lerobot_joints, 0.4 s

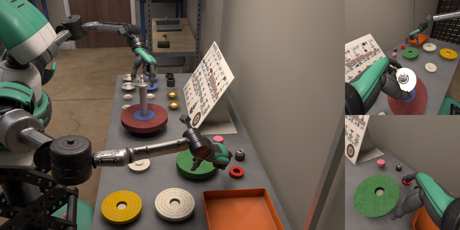R joints 106 55 -101 72 114 -45 1, 671 -286 862, -7 34 -94, 98 20 0, 96, tips 15 -12 123, 24 105 124, 6 106 125, -10 40 66, -21 39 60. L joints 122 59 -97 106 122 -54 14, 502 85 1006, -29 -38 -88, -79 61 0, 50, tips 13 -3 125, 16 -91 126, 6 -45 62, -10 -43 56, -22 -41 51. Torso joints 168. Base. Camera 371 -1066 1574, 18 83 -53, 98 -21 0
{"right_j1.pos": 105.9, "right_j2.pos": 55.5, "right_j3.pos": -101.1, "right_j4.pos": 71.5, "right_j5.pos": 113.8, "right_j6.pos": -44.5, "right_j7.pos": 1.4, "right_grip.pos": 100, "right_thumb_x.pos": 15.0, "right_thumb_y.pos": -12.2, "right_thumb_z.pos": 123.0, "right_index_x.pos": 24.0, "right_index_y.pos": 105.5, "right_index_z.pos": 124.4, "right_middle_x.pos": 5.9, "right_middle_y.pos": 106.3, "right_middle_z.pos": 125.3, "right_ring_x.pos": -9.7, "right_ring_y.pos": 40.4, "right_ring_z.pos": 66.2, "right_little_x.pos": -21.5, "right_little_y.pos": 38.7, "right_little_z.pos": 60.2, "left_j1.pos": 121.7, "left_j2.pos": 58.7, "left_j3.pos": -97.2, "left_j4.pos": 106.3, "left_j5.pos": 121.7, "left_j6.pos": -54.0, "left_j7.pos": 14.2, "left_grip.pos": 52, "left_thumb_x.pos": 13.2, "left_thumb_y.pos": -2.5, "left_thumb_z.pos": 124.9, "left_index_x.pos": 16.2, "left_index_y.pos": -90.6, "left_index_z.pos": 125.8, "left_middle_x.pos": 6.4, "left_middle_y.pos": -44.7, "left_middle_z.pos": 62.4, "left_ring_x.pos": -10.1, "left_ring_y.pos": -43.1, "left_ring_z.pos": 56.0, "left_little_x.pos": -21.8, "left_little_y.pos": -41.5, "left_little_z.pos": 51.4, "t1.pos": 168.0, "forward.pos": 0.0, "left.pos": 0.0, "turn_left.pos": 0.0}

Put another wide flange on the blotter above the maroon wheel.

{"right_j1.pos": 105.9, "right_j2.pos": 55.5, "right_j3.pos": -101.2, "right_j4.pos": 71.5, "right_j5.pos": 113.8, "right_j6.pos": -44.5, "right_j7.pos": 1.5, "right_grip.pos": 100, "right_thumb_x.pos": 15.5, "right_thumb_y.pos": -12.6, "right_thumb_z.pos": 123.4, "right_index_x.pos": 23.9, "right_index_y.pos": 105.5, "right_index_z.pos": 124.6, "right_middle_x.pos": 5.5, "right_middle_y.pos": 106.3, "right_middle_z.pos": 125.3, "right_ring_x.pos": -9.8, "right_ring_y.pos": 40.6, "right_ring_z.pos": 66.2, "right_little_x.pos": -21.3, "right_little_y.pos": 38.7, "right_little_z.pos": 60.4, "left_j1.pos": 119.5, "left_j2.pos": 58.9, "left_j3.pos": -97.8, "left_j4.pos": 107.0, "left_j5.pos": 120.2, "left_j6.pos": -52.0, "left_j7.pos": 13.5, "left_grip.pos": 37, "left_thumb_x.pos": 16.2, "left_thumb_y.pos": -23.6, "left_thumb_z.pos": 124.8, "left_index_x.pos": 16.2, "left_index_y.pos": -66.6, "left_index_z.pos": 124.8, "left_middle_x.pos": 6.4, "left_middle_y.pos": -44.8, "left_middle_z.pos": 62.3, "left_ring_x.pos": -10.2, "left_ring_y.pos": -43.4, "left_ring_z.pos": 55.7, "left_little_x.pos": -21.1, "left_little_y.pos": -40.6, "left_little_z.pos": 52.2, "t1.pos": 168.0, "forward.pos": 0.0, "left.pos": 0.0, "turn_left.pos": 0.0}
